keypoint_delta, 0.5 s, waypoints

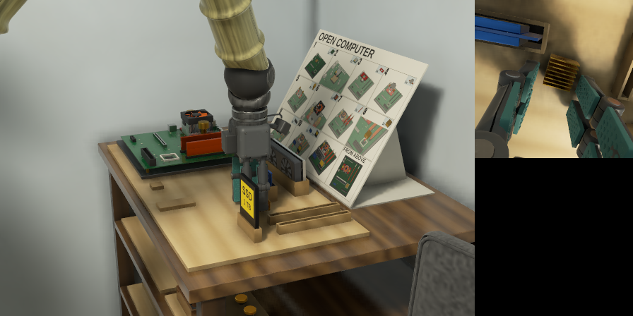R 17 509 1168, 0 100 0, 26 0 -96, 42. Camera 544, 0 35 94, 100 1 0

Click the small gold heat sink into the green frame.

R500500500511501460489501542
